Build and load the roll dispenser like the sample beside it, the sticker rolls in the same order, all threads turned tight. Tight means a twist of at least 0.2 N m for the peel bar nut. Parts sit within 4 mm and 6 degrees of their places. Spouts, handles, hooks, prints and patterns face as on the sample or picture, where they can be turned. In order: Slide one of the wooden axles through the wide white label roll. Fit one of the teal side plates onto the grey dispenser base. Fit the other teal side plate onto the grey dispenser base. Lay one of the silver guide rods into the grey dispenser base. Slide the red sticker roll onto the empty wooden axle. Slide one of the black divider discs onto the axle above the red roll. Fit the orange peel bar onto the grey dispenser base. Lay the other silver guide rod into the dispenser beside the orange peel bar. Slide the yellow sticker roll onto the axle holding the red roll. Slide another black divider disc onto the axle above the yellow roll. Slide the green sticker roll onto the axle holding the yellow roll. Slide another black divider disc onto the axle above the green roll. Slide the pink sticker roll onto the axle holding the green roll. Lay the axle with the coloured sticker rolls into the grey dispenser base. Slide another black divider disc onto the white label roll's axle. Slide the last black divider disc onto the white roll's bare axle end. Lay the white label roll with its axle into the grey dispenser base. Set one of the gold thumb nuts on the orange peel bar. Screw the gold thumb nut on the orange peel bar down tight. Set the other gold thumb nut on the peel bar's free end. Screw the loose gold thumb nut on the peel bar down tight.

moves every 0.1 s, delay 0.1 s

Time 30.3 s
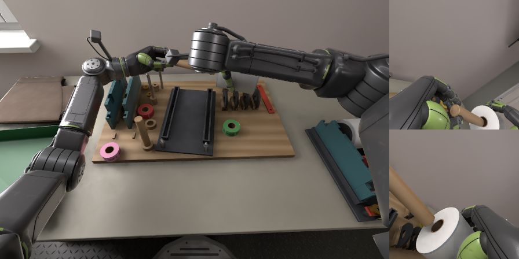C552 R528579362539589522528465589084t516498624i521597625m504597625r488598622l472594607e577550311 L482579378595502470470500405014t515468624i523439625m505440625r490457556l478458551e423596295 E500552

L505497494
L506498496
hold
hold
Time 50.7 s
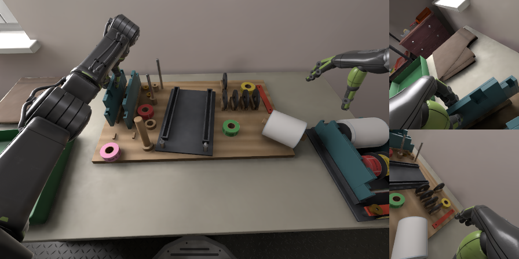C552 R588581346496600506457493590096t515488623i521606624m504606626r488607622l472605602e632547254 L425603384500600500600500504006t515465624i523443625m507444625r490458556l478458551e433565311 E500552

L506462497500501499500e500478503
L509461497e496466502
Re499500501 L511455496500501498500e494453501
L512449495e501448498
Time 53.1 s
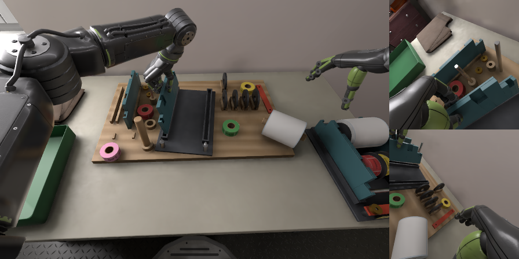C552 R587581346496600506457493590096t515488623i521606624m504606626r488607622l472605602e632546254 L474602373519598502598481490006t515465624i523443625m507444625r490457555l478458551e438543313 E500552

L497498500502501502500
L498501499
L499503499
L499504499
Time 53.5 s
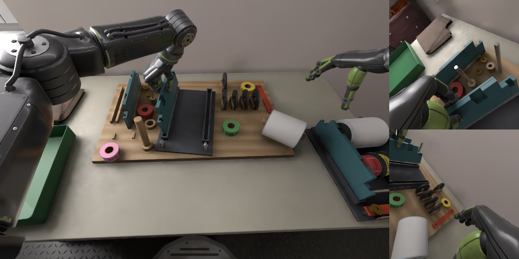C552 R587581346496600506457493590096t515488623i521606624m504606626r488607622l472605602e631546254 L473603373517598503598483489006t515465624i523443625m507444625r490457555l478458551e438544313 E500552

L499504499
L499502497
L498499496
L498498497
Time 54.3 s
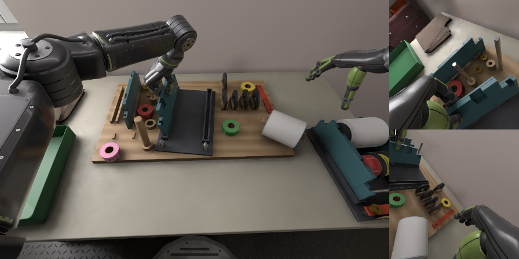C552 R587581346496600506457493590096t515488623i521606624m504606626r488607622l472605602e632546254 L473605373517598502598483489006t515465624i523443625m507444625r490457555l478458551e438545313 E500552

L499500499
L498500499
L497500499
L497499499
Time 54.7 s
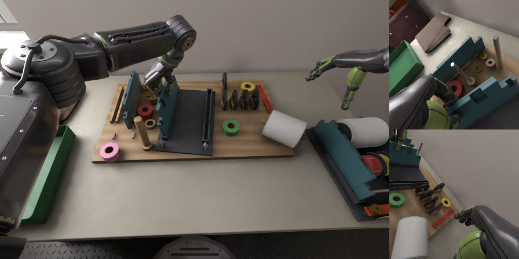C552 R587581346496600506457493590096t515488623i521606624m504606626r488607622l472605602e631546254 L473606373517599500598483489006t515465624i523443625m507444625r490457555l478458551e439546313 E500552

L497499499t501475490i498514494m499514493
L497499499
L499500499500500501500
L503499499501500505500
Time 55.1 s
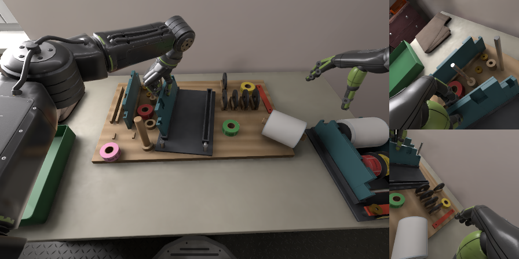C552 R587581346496600506457493590096t515488623i521606624m504606626r488607622l472605602e632546254 L472606373517599500598483489006t515465624i524444625m508444625r490457555l478458551e439546313 E500552

L508499499501500510500
L510499498501500512500i497512495
L510499498501500512500
L505499499501500508500
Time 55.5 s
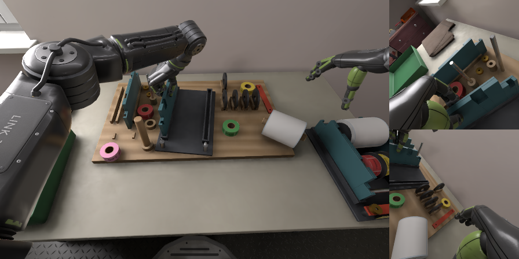C552 R587581346496600506457493590096t515488623i521606624m504606626r488607622l472605602e631546254 L475607373503600500599497489006t516465624i524444625m509444625r490457555l478458551e450547313 E500552

L501499499
hold
hold
hold
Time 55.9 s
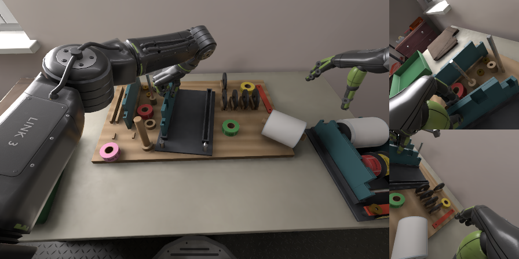C552 R587581346496600506457493590096t515488623i521606624m504606626r488607622l472605602e631546254 L476607373498600501599502489006t516465624i524444625m509444625r490457555l478458551e452548313 E500552

hold
L499497499
hold
L499497499
hold
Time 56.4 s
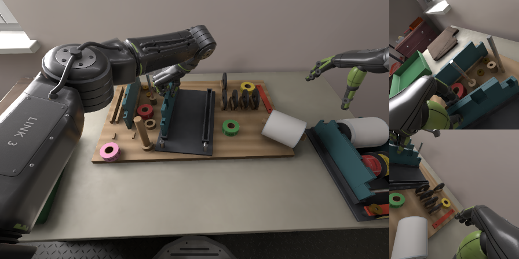C552 R587581346496600506457493590096t515488623i521606624m504606626r488607622l472605602e631546254 L476606373498600501599502489006t516465624i524444625m509444625r490457555l478458551e452547313 E500552

hold
Lt502474489m496514492
L499500498
L499503498
L499505499m500512494e501510500
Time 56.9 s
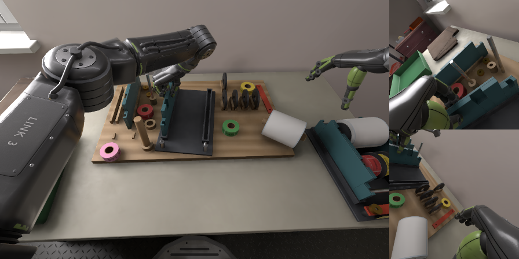C552 R587581346496600506457493590096t515488623i521606624m504606626r488607622l472605602e631546254 L476607373498600501599502489006t515465624i524444625m505444625r490457555l478458551e452547313 E500552

L499506499e501512500
L499505498
L499501498
hold
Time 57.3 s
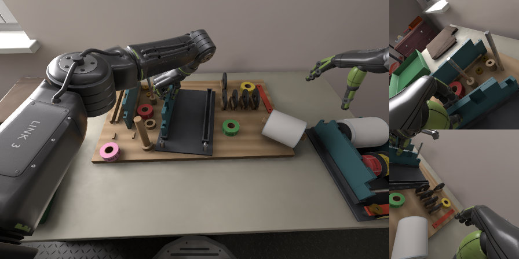C552 R587581346496600506457493590096t515488623i521606624m504606626r488607622l472605602e631546254 L476609373498600501599502489006t515465624i524444625m504444625r490457555l478458551e452551313 E500552

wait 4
L499499498
hold
hold
L499500498t501487496i499507498m501506497
Lt500501500i500501500m500501500
Lt500502500i500498500m499498500
L499500499t500504500i500496500m499496500
Lt500509500i500491500m500488500r500501502l500501501
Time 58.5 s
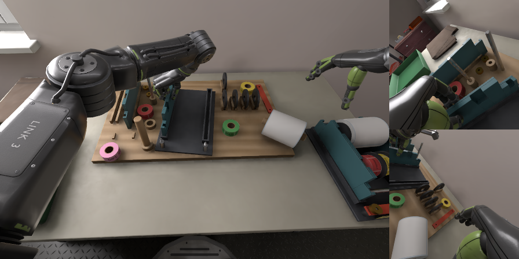C552 R587581347496600506457493590096t515488623i521606624m504606626r488607622l472605602e631546254 L476609373498600501599502489010t515468624i524442626m504442626r490457555l478458551e452551313 E500552

Lt500510500i500488500m501488500r500502506l501503503
Lt500506500i500491500m502492500r500501504l500501504
Lt500501500i500496500r500503504l500501503
Lr500501505l500501506
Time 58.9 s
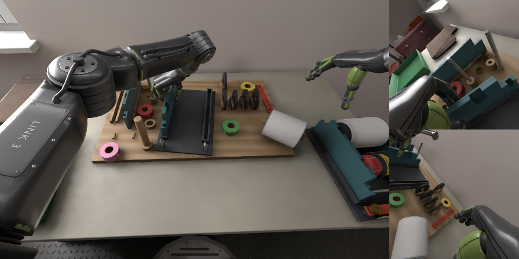C552 R587581347496600506457493590096t515488623i521606624m504606626r488607622l472605602e631546254 L476610373498600501599502489031t515477624i524431626m505431625r490459560l478460554e452551313 E500552

hold
Lr500499503
Lr500500502l501500501
L499494499
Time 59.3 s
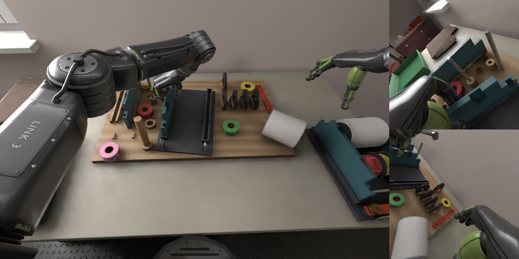C552 R587581347496600506457493590096t515488623i521606624m504606626r488607622l472605602e631546254 L476610373498600501599502489030t515476624i524431626m506431625r490460565l478461559e452551313 E500552

L499486499
L494477500502500500500
L487471502504499499500
L475476505507497499500
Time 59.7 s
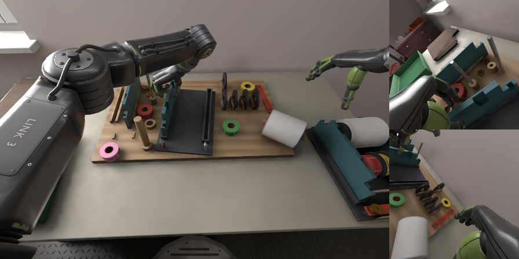C552 R587581347496600506457493590096t515488623i521606624m504606626r488607622l472605602e631546254 L475603373498600503599502489030t515476624i524431626m506431625r490460566l479461559e448546313 E500552

L462488509510496499500
L454497512512495498500
L453500512513495498500e460496495
L454502511513495499500
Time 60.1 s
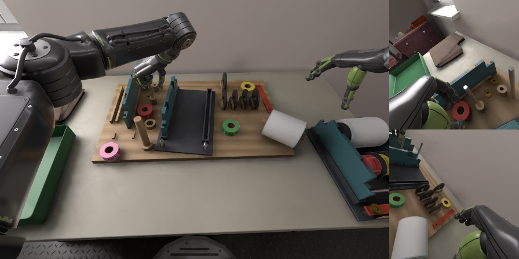C552 R587581347496600506457493590096t515488623i521606624m504606626r488607622l472605602e632546254 L459599379500598518600501496030t515476624i524431626m506431625r490460566l479461559e431544312 E500552

L455502511513495499500
L462502509511496499500
L472501507508497499500
L483500504505498499500
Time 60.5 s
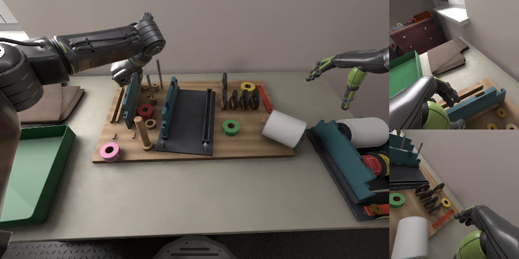C552 R587581347496600506457493590096t515488623i521606624m504606626r488607622l472605602e632546254 L442600384499594535600500503030t515476624i524431626m506431625r490460566l479461559e419545309 E500552

hold
hold
hold
hold
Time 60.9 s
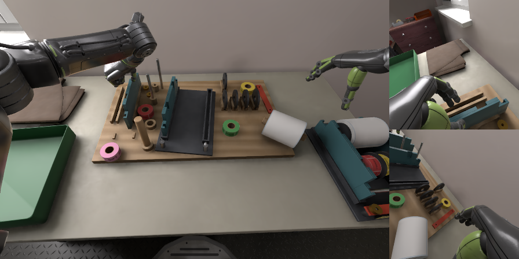C552 R588581347496600506457493590096t515488623i521606624m504606626r488607622l472605602e632546254 L439600385499593538600499504030t515476624i524431626m506431625r490460566l479461559e418546309 E500552

L499508499500499501500
L499517500
L500521500500500501500
L500520499e505509502
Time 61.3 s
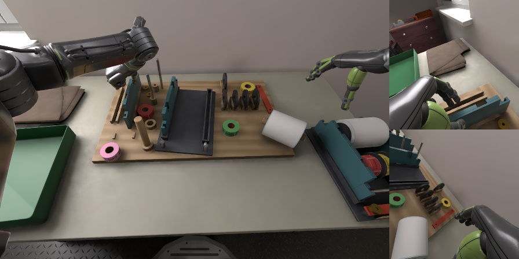C552 R588581347496600506457493590096t515488623i521606624m504606626r488607622l472605602e632546254 L439605385498593537600500505030t515476624i524431626m506431625r490460566l479461559e419549309 E500552

L499517499e504507502
L499511499e502504501
L499505498
hold
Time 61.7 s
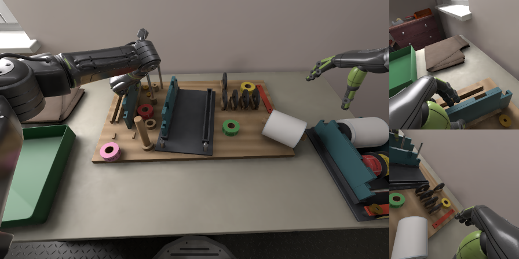C552 R587581347496600506457493590096t515488623i521606624m504606626r488607622l472605602e632546254 L439611385497593537600501505030t515476624i524431626m506431625r490460566l479461559e420551309 E500552

hold
hold
Lt500495500i500506500m500505500
hold
Li500506500m500505500
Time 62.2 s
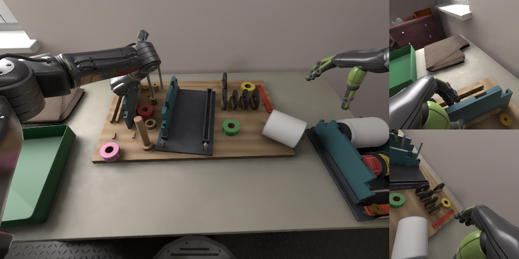C552 R587581347496600506457493590096t515488623i521606624m504606626r488607622l472605602e632546254 L439611385497593537600501504025t515473624i524434626m506433626r490460566l479461559e420551309 E500552

Lt500496500i500506500m500506500
Lt500496500i500506500m500505500
Li500506500m500506500
Lt500496500i500506500m500506500
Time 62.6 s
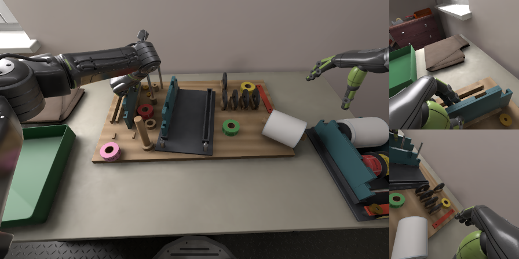C552 R587581347496600506457493590096t515488623i521606624m504606626r488607622l472605602e632546254 L439611385497593537600501504014t515469624i524440626m506439626r490460566l479461559e420551309 E500552

Lt500496500i499501499m500506499
Lt499500500i499502499m500501499
Lt501489496i498507497m500504497r500499499l500500499
Lt502479492i498512496m500509495r500500497l500500498
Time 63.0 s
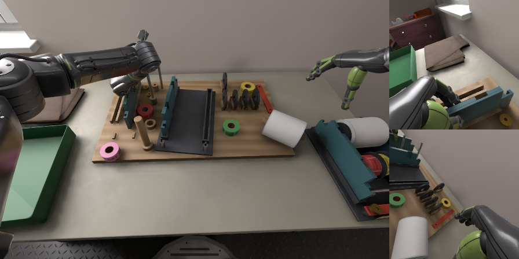C552 R587581347496600506457493590096t515488623i521606624m504606626r488607622l472605602e632546254 L439611385497593537600501504009t515467624i524443625m506443625r490460566l479461559e420551309 E500552

Lt503472488i497515494m499513493l501500497
Lr500500497
Li497515494r500500497l501499497
Lr500500497
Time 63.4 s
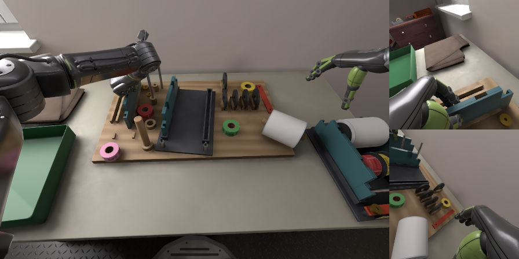C552 R587581347496600506457493590096t515488623i521606624m504606626r488607622l472605602e632546254 L439611385497593537600501505006t515465624i523444625m505444625r490460562l479461556e420551309 E500552

Lr500500497l500500498
Lr500500497l500500498
hold
hold
Lr499499498l500499498
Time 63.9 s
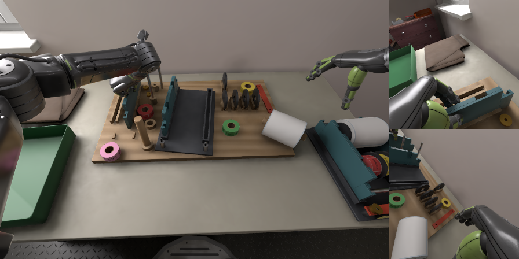C552 R588581347496600506457493590096t515488623i521606624m504606626r488607622l472605602e632546254 L439611385497593537600501505006t515465624i524444626m505444625r490460557l479460552e420551309 E500552

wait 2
L500494500m500512494r500498499l500499499
L499486500
L500475499
L502466497
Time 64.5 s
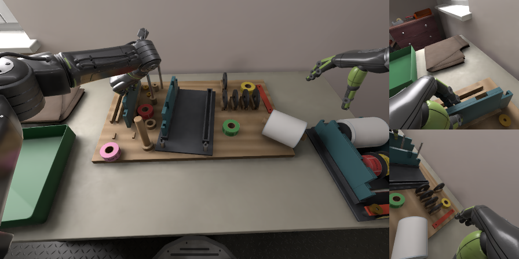C552 R588581346496600506457493590096t515488623i521606624m504606626r488607622l472605602e632546254 L439608385497593537600501505006t515465624i524444626m506444625r490458556l478459551e420548309 E500552

L507459496500500499500
L513452496500501499500
L517448495501501498500e509472500
L518447495501501498500
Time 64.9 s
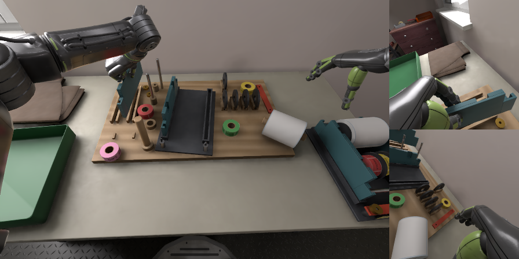C552 R588581346496600506457493590096t515488623i521606624m504606626r488607622l472605602e632546254 L444590384499593537600500504006t515465624i524445625m506444625r490458556l478458551e421539309 E500552

L521448494500501498500
L526452493500502498500
L534461491501502497500
L542474489501503496500
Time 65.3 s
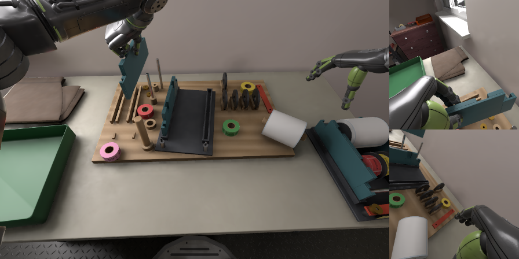C552 R588581346496600506457493590096t515488623i521606624m504606626r488607622l472605602e632546254 L454569382503592538600496501006t515465624i524445625m506444625r490458556l478458551e428530309 E500552

L549486487501503496500e529492503
L552495486500503496500e532490501
L552500487501503496500e533491500
L551503487501503495500e533498501
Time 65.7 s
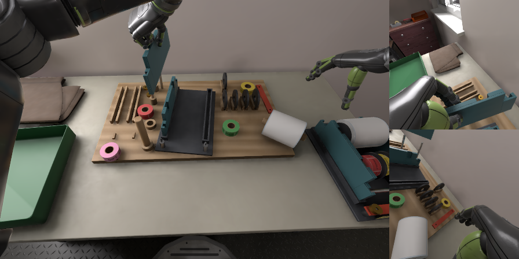C552 R587581347496600506457493590096t515488623i521606624m504606626r488607622l472605602e632546254 L477564377510592539600491497006t515465624i524445625m506444625r490458556l478458551e441526309 E500552

L546513487500503495500e530507503
L539527489500503496500e525514504
L532539491501502497500t505473488r500499500e519524505
L525546493501502498500
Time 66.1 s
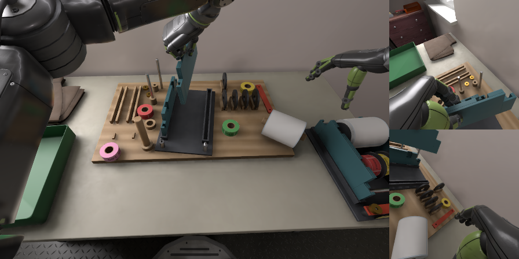C552 R587581347496600506457493590096t515488623i521606624m504606626r488607622l472605602e631546254 L496573373516591539599485493006t515465624i524445625m506444625r490458556l478458551e451532311 E500552

L520548494500501498500
L518548494500501498500
L515542494501501498500
L511531495e510525501
